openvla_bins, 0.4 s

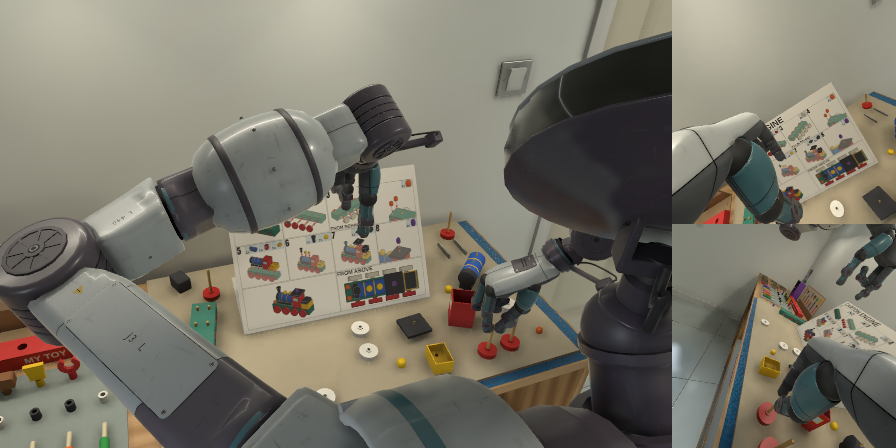R 306 194 1030, -13 82 56, -99 -13 -3, 0, tips 22 46 154, 25 69 156, 9 54 93. L 31 -22 962, -2 83 56, 33 53 -78, 46, tips 21 -8 153, 21 -95 154, 8 -54 93. Base. Camera 822, 2 -83 -56

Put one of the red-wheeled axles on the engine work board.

128 128 128 128 128 128 0 129 131 126 129 124 126 128 128 125 128 128 128 128 128 128 47 128 117 128 129 136 128 128 128 128 128 128 128
